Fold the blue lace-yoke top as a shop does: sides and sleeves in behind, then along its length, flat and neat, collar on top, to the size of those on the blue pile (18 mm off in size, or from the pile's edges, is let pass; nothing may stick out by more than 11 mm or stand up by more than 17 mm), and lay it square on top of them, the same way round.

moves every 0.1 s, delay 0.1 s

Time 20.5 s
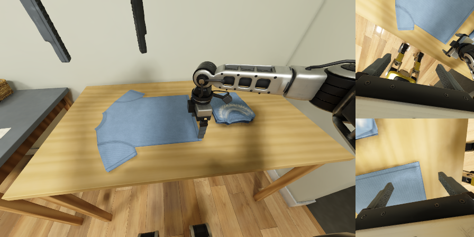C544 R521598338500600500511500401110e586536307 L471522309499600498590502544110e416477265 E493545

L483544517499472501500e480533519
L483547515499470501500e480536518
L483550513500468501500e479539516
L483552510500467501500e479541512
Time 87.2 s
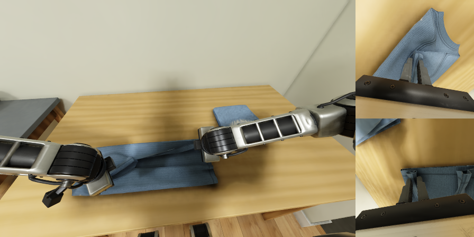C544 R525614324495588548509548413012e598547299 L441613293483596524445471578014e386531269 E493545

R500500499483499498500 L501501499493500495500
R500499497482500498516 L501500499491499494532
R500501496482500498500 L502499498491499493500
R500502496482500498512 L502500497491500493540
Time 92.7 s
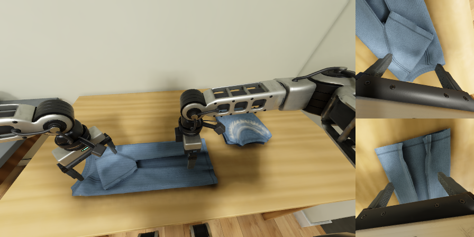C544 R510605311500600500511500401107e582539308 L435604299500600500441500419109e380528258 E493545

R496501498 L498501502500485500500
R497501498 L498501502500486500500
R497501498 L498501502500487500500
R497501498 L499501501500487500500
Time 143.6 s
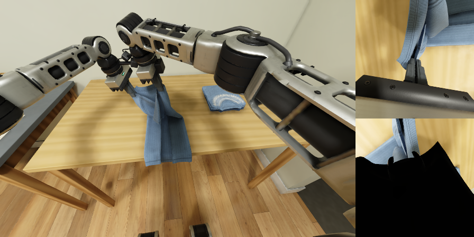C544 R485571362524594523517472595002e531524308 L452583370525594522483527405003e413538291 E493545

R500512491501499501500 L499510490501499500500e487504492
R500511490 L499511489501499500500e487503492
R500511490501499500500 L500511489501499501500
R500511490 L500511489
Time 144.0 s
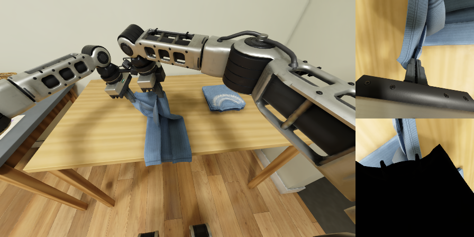C544 R485576358523594525516471594002e536526310 L452588365524594524484528405003e407541288 E493545

R500511491501499500500 L499510489501499500500
R500510491 L499508490
R500509491 L500507491
R501505495500499501500 L500504495
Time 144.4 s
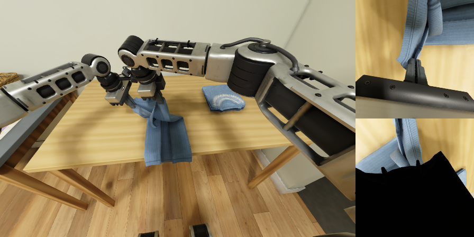C544 R485581354523594526515470594002e539528311 L452592361523594526486530406003e403543285 E493545

hold
R500500500500500500500
hold
L500500500501500500500
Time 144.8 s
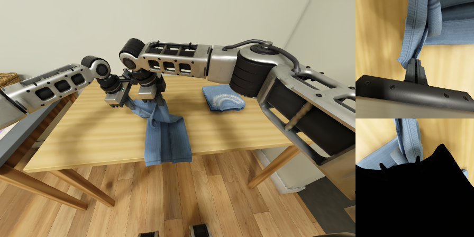C544 R485582353522594527514470594002e540529311 L452593360523594526485529406003e402544284 E493545

hold
hold
R502501498501499500500 L502500497501498501500
R505501496501498501500 L504499494501497502500
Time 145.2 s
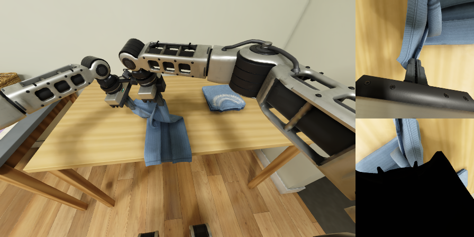C544 R485582353522594527514470594002e540529311 L452593360523594527486530406003e402544284 E493545

R508502495501497502500 L505497491501496503500
R509502495500496502500 L506497490501496503500
R510503494500496502500 L507498489501496503500
R511503493501496502500 L508498489500496502500
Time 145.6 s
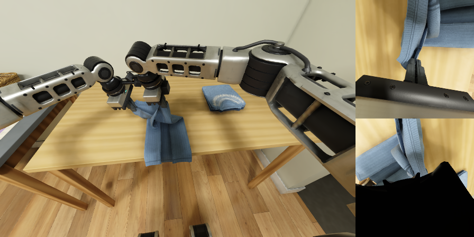C544 R489582351518594529510469595002e546529312 L454592356518594529490531406003e401543283 E493545

R511504493501496502500 L509498488500495502500
R511504493500495503500 L510498488501495502500
R512505493500495503500 L511499487501496503500
R513505493501495502500 L511500487501496503500
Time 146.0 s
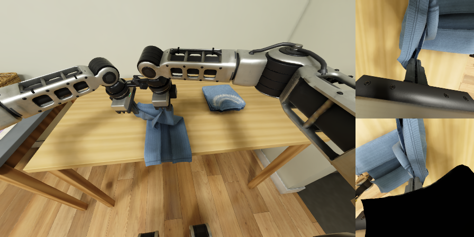C544 R493584347513594531505468595002e555530313 L458591351512594532496532405003e401543283 E493545

R512505494501495502500 L511500488501495502500
R512506494501496502500 L511500488500495502500
R512506494500496503500 L512500488500495502500
R512507493500495503500 L511501488501496503500
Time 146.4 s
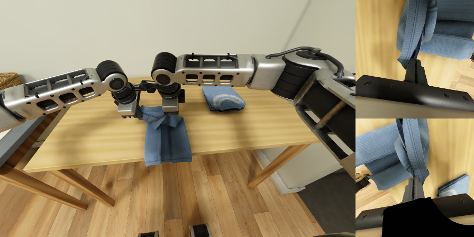C544 R499587345507594533499467594002e564532313 L463591345506594533501533406003e402542284 E493545

R511506494501496502500 L511502489501496503500e506497505
R510507494501496502500 L511502490501496502500
R510507495501496502500 L510502490501496502500
R510506495501497502500e516499496 L509503490501497502500
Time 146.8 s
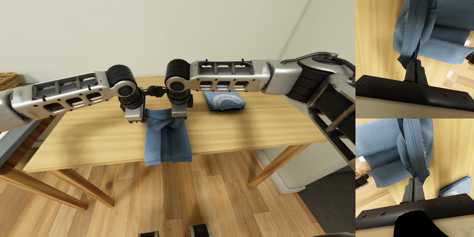C544 R504589342502594534495466594002e573533311 L468591341501594535506535406003e405542286 E493545

R509506495501497501500e514500496 L509503492501497501500
R508506496501497501500e513503496 L508502493501497501500
R507506496501498501500e510502497 L508503493500498501500
R506505497500498501500e509502497 L506503494500498501500
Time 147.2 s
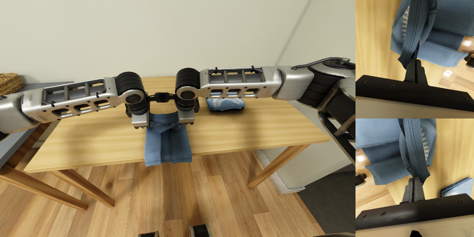C544 R507593340498593536491464593002e579535310 L472593337497593536509536407003e407542288 E493545

R503501498 L503500497
hold
R500501500
hold
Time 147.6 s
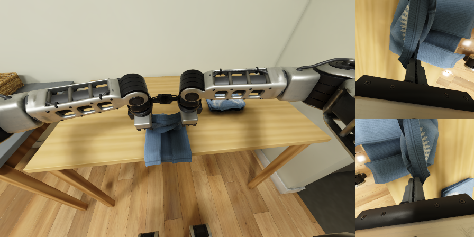C544 R509593339497593535490464593002e581535309 L473594336496593536510536407003e409543288 E493545

L500500500
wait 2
R500499499501500501500 L501496499
R501498497 L501491498
R501497496501499501500 L501487497501500500500
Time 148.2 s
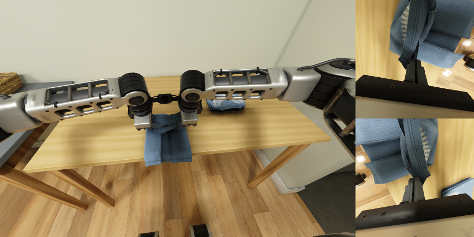C545 R509593339496593536490464593002e582535309 L473592336496593536510536407003e409543288 E493545

R501497496502499500500 L500488497
R501497496502500500500 L500489496502500501500
R501498495502500500500 L500490496
R501498494502500500500 L501491495502500500500
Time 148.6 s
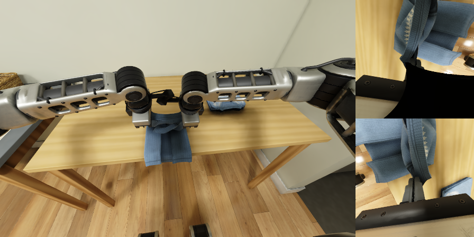C544 R509592337496592538490462592002e583535308 L473587334496592538510538408003e408540288 E493545

R501499493502500500500 L501494494502500500500
R501499494502500500500 L501496493503499500500
R500499494503500500500 L501497493503499500500
R500499494503500500500 L500497492503500500500
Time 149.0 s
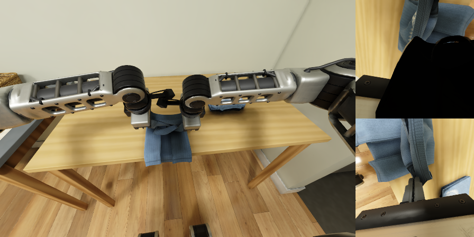C544 R509591335495591541490459590002e584535308 L474585331495591541510541410003e408539288 E493545

R500499494503500501500 L500498491502500501500
R501500494502500500500 L501499492502500501500
R501500495502500500500 L502500493502500500500
L500500496502500500500
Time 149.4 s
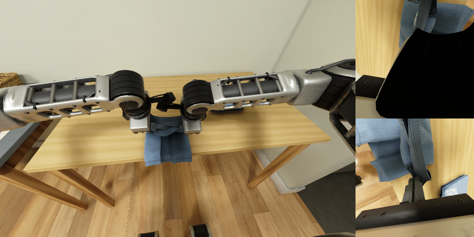C544 R510591332495589545490455589002e584535308 L474584328495589544510545411003e407539288 E493545

hold
hold
hold
R500500500
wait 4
R500500499
R501502497501500500500 L501503498
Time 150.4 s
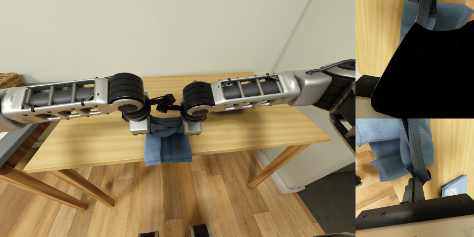C544 R510591332495589545490454589002e584535308 L474584327495589545510546412003e407539288 E493545

R501504495502500500500 L501506496501500500500
R501506494503500500500 L501509494503500500500
R501506493503500500500 L500510494503500500500
R501507492503500500500 L500511493503500500500
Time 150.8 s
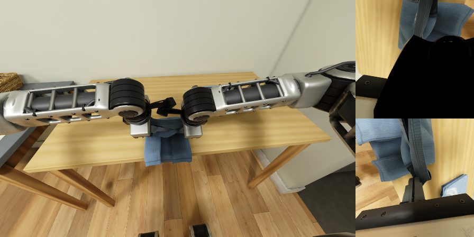C544 R510593330495588548491452587002e584536308 L474586326495588547510547412003e406541287 E493545

R501507492504500500500 L501511493504500500500
R501508492505500500500 L501512493504500500500
R500509492505500501500 L501513493504500500500
R500510492504500501500 L500514493505500501500
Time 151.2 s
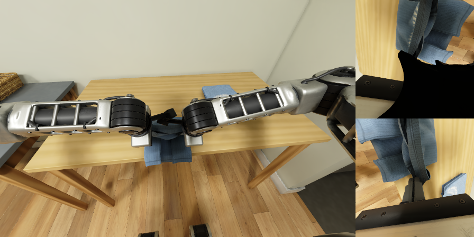C544 R510596326495585553491447584002e584539307 L475591323495585552509552415003e406544286 E493545

R501510493504500500500 L501514493505500501500
R501510493505500500500 L501515493505500501500
R501510494506500501500 L501514494505500501500
R501511494505500501500 L501514494505500500500
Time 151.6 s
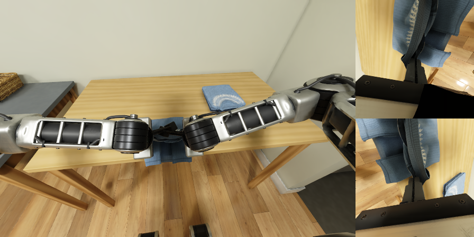C544 R511600323494581558491442581002e583543307 L475598320494581558509558419003e407549286 E493545

R501511495505500500500e494506501 L501514494506500500500
R500510495505500500500e494507501 L500514494505500501500e503507500
R500510496505500501500e496508500 L500512495505500501500
R501510496505500501500e497510499 L501511496505500500500
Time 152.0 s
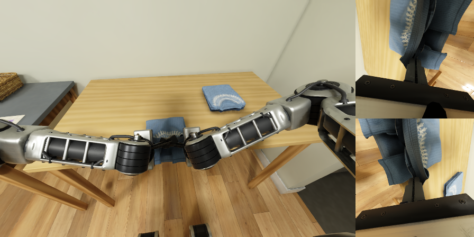C544 R511604321493576564492435576002e581546307 L475603317493577564508564424003e408553285 E493545

R500509497505500500500 L500511496504500500500
R500508497504500500500 L500510497504500501500
R500507498503500500500 L500508497504500501500
R500504499502500501500 L501505498
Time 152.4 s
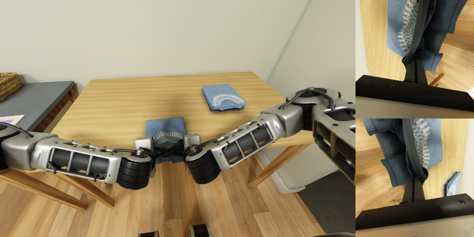C544 R511608319493572569492430571002e580550307 L475608316492572569508569428003e409556285 E493545

hold
L500500500
R500500500
hold
hold
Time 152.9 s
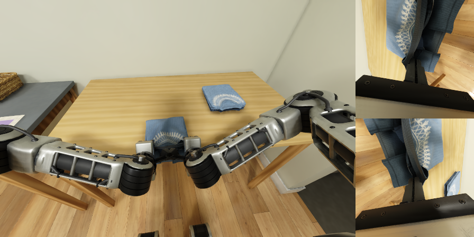C544 R511609319492570571493429570002e579551307 L475609315492571570507571429003e409557284 E493545

hold
L499500501
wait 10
R500501499501500500500 L500501499502500500500
R500501498503500500500 L500501497504500500500
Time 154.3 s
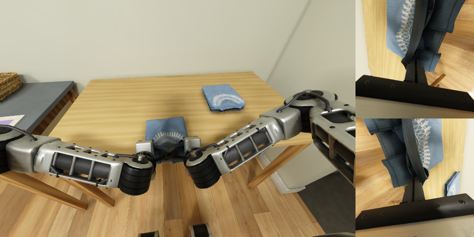C544 R511609319492570571493429570002e579551307 L475609315492571570508571430003e409557284 E493545

R499501496504500500500 L499502496504500500500
R499502496505500500500 L499502496505500500500
R499503496506500500500 L498502497506500501500
R499503496506500500500 L498503496506500501500
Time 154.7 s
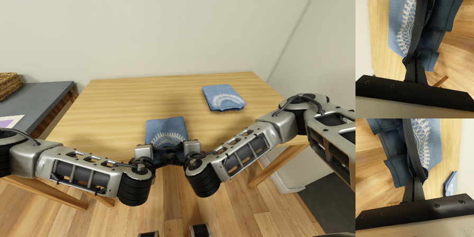C544 R511610318492566575493425565002e578553307 L475610314492566575507576435003e410559284 E493545

R499502496505500501500 L498503496505500500500
R499502496505500501500 L499502496505500500500
R499501497505500500500 L499501497504500501500
R500501498504500500500 L499501497504500501500
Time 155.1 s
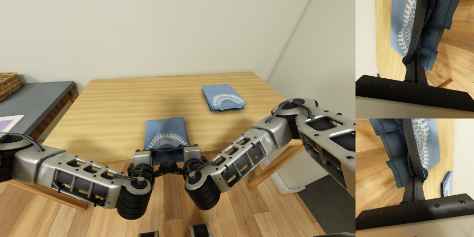C544 R510611316492560580493420559002e575556306 L474611312492560580507580441003e410561283 E493545

R500501498
hold
hold
hold
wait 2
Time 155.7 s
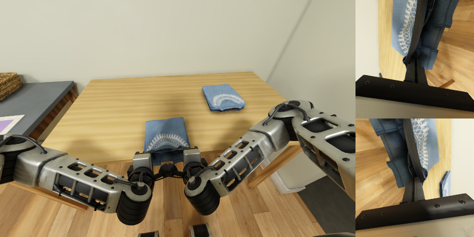C544 R510611315492558581494418557002e574558306 L474611312491557581506582443003e411562283 E493545

R500499501500500500510 L500500500500500500510
R500499501500500500512 L499500500500500500512
R500498499 L499499499
R500498497 L500498498
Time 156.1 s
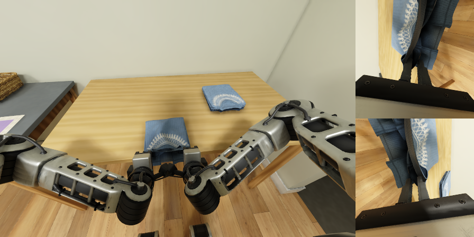C544 R510611316492558581493418557014e574557306 L474611312491557581506582443015e411562283 E493545

R500497495502500501500 L501497495502500500500
R501497493504500501500 L501497493504500500500
R502498491506500500500 L501498490506500501500
R501498491506500500500 L501498490506500501500
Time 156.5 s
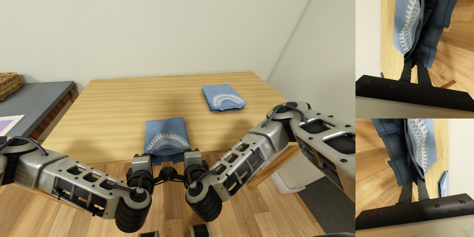C544 R510610313491554584494416554014e573559306 L474610309491554584506584446015e411563282 E493545

R501499493504500501500 L501499494
L500500498501500500500
L500500500
hold
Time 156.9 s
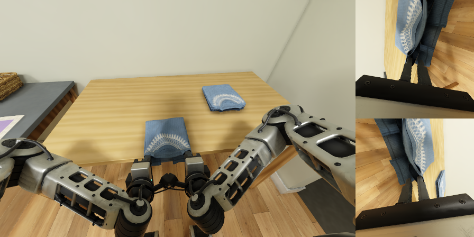C544 R511609311490550586495413550014e571561305 L474610307491550586506586450015e413565282 E493545

hold
B499500500
B490500500
B476500500
B464500500
B462500500
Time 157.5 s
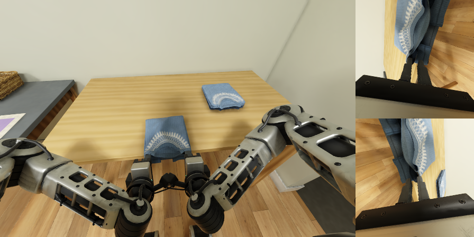C545 R511609311491550586495414550014e571561305 L474610307491551586506586450015e413565282 E493545

B471500500
B487500501
hold
hold
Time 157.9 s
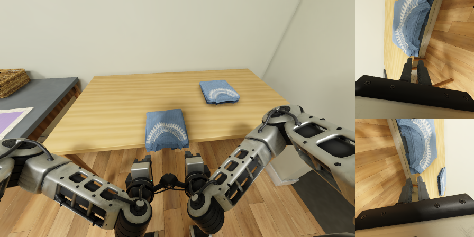C544 R511609311491550586495413550014e571561306 L474609307491550586505587450015e413566283 E493545

hold
hold
hold
hold
hold
